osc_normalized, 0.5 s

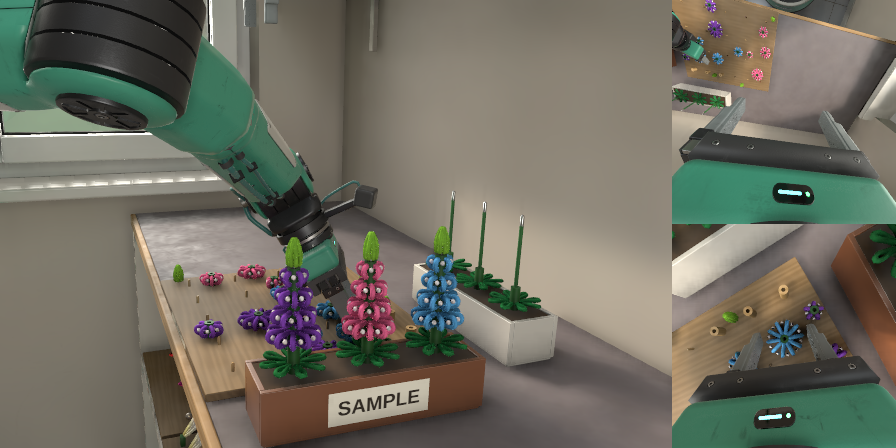R 647 -307 36, 47 -19 -86, -37 -93 1, 66. L 626 61 431, 0 0 -100, 0 100 0, 110. Base. Camera 315 -996 358, 38 89 -25, 92 -39 2

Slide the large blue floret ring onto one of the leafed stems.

[0.001, 0.000, -0.020, 0.000, 0.000, 0.000, 0.53, 0.000, 0.000, 0.000, 0.000, 0.000, 0.000, -1.00, 0.000, 0.000, 0.000]
